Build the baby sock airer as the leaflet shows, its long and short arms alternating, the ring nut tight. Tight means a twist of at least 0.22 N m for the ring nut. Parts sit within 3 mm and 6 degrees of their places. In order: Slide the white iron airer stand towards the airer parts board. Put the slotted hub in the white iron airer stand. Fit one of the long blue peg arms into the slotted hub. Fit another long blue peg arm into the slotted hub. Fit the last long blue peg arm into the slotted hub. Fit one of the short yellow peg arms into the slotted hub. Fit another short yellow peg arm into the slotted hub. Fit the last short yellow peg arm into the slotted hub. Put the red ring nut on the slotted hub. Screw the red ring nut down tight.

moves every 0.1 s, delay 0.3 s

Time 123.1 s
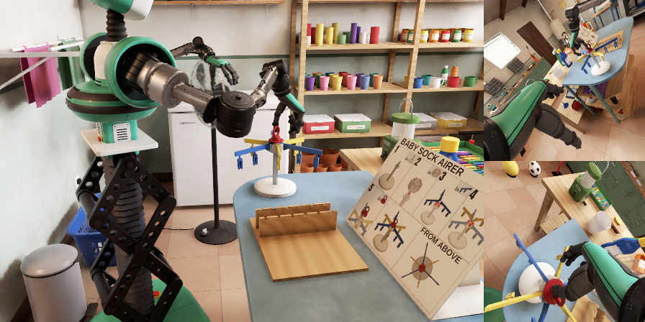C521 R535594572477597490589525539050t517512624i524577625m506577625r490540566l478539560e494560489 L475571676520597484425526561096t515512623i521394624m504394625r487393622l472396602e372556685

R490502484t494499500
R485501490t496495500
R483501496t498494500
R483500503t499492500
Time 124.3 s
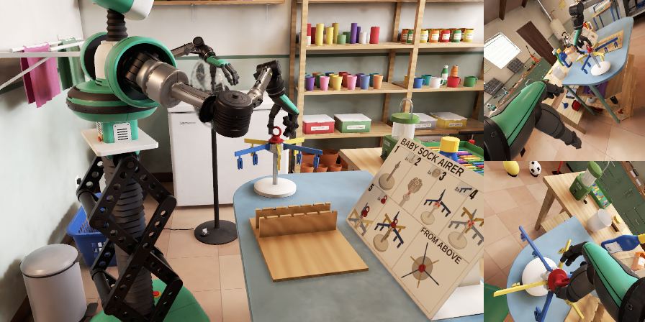C521 R530595570478597490589524539051t511512624i524577625m506577625r490540566l478539560e492558485 L475571676520597484425526561096t515512623i521394624m504394625r487393622l472396602e372556684

R515500492t502509500
R511500487t500509500
R506500484t497508499
R500501483t494504499
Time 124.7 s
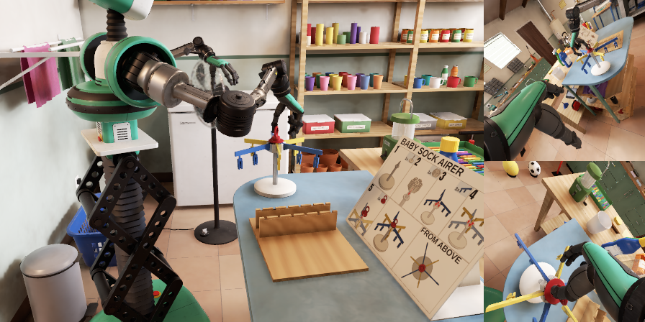C521 R535595572477597490589525539052t518510625i524577625m506577625r490540566l478539560e494559489 L475571677520597484425526561096t515512623i521394624m504394625r487393622l472396602e372556685

R494501483t492501500
R487502487t492498500
R483502492t494495500
R482501499t497493500
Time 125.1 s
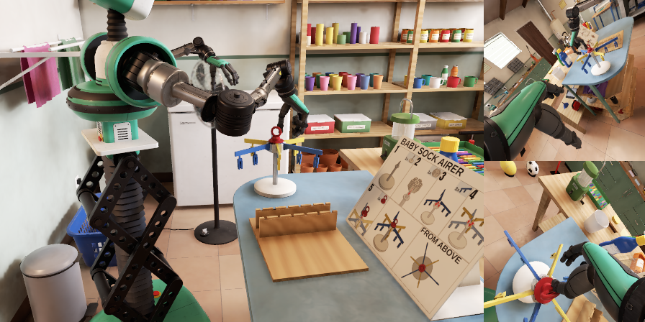C521 R538594568478597490589524539040t521522624i524577625m506577625r490540566l478539560e492558486 L475571677520597484425526561096t515512623i521394624m504394625r487393622l472396602e372556685

R484500506t500492501
R488500512t502493501
R493500516t504494501
R500500516t505496501
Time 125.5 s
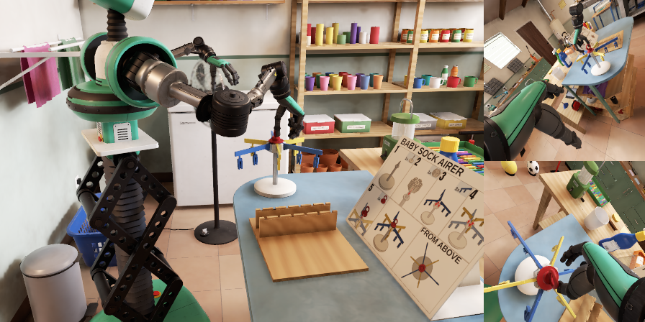C521 R533595564478597491589524539041t511521623i524577625m506577625r490540566l478539560e490557481 L475571676520597484425526561096t515512623i521394624m504394625r487393622l472396602e372556684

R506500515t506498500
R511499512t506501500
R514499508t506503500
R516499501t504506500
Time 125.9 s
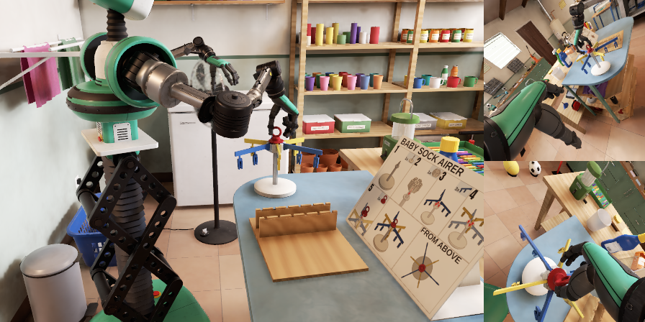C521 R530595569478597490589524539049t511513624i524577625m506577625r490540566l478539560e491559485 L475571676520597484425526561096t515512623i521394624m504394625r487393622l472396602e372556684

R515500495t502507500
R512500489t500509500
R509500485t498509500
R503500483t495507499
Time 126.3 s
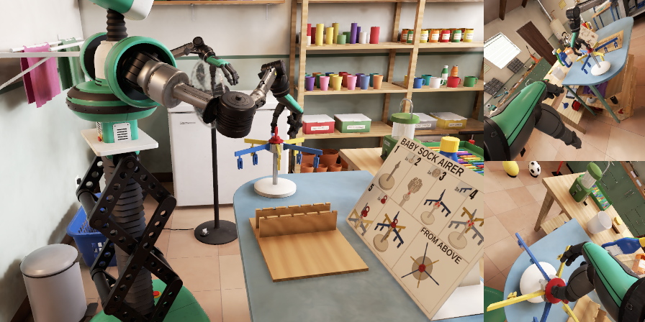C521 R534595572477597490589525539053t518510625i524577625m506577625r490540566l478539560e493560489 L475571677520597484425526561096t515512623i521394624m504394625r487393622l472396602e372556684

R496501482t493503499e494491483
R489502485t493499500
R485502489t494496500
R482501497t497494501
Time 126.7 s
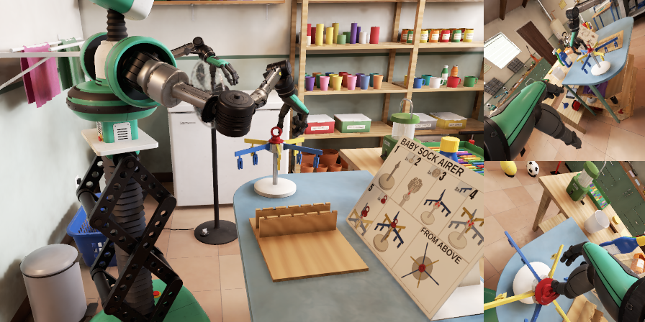C521 R538594568478597491589524539041t521521624i524577625m506577625r490540566l478539560e492559486 L475571677520597484425526561096t515512623i521394624m504394625r487393622l472396602e372556685

R483500504t499493501
R487500510t501492501
R491500514t502493500
R497500516t504494500
